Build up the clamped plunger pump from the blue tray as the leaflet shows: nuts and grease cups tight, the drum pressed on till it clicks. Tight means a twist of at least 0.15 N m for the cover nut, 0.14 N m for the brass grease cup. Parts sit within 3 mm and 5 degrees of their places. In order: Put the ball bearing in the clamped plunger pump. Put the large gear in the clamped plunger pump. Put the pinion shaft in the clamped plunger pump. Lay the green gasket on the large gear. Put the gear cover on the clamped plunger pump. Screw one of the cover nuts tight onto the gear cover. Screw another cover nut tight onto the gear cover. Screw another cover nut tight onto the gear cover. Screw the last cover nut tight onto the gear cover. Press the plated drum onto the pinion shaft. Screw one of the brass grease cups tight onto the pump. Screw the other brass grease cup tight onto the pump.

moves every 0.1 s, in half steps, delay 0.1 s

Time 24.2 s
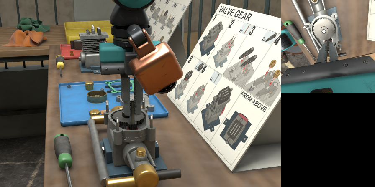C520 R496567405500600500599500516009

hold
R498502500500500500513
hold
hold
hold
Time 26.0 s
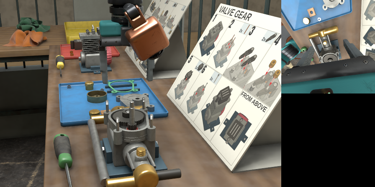C520 R492563442500600499598500518088

R483524641
R483524641
R484524642502498500500
R484524642502496500500
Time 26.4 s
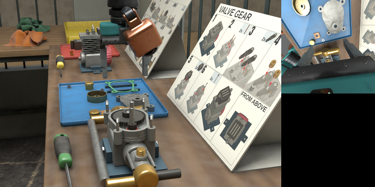C520 R490567465500600499598500519088

R484526642
R483526641
R484524642502498500500
R486524640502496500500
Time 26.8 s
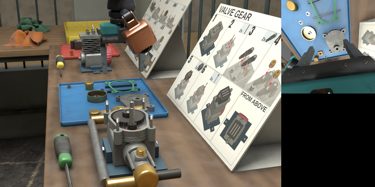C520 R488571485500600499598500521088

R485526634
R488534610
R490540578
R494532542
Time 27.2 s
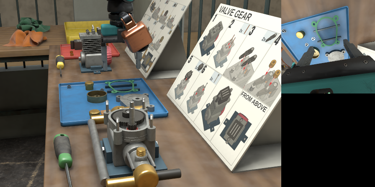C520 R485576509500600499597500522088

hold
hold
hold
R500518498
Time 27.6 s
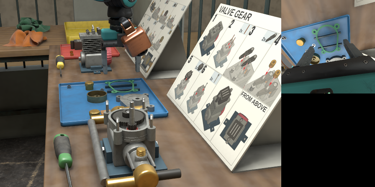C520 R485580513500600500597500523088

R500536498
R499550498
R499550498
R499540498
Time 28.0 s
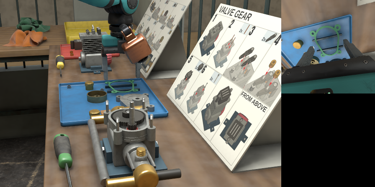C520 R485585513500600500597500523088

R499530498
R499518498
hold
hold
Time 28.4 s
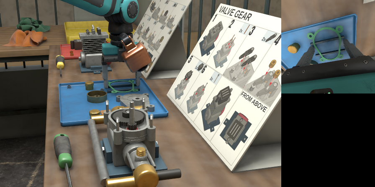C520 R485591513500600500597500523088

hold
R499498498500500500497
R499498498500500500496
hold
R499496498500500500497
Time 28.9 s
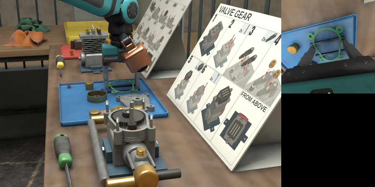C520 R485591513500600500597500523084

hold
R499496498500500500497
hold
hold
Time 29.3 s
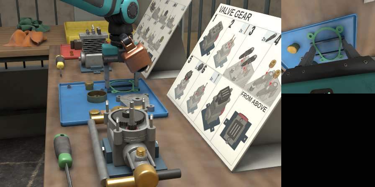C520 R485591512500600500597500523079

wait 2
R500476484
R503458462
R505444425
R508446395
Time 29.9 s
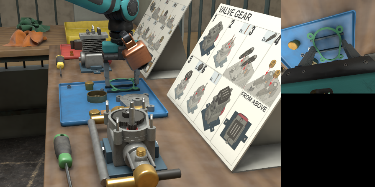C520 R485587509500600500597500522079

R510452377
R510454369
R510454367
R511454365
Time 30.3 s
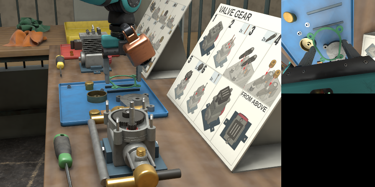C520 R487580490500600500597500523079

R511454365
R510454365
R510454367
R510454367
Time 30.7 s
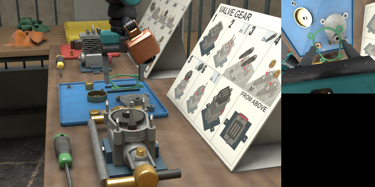C520 R489572469500600500597500523079

R510454365
R510454365
R510454365
R510454367
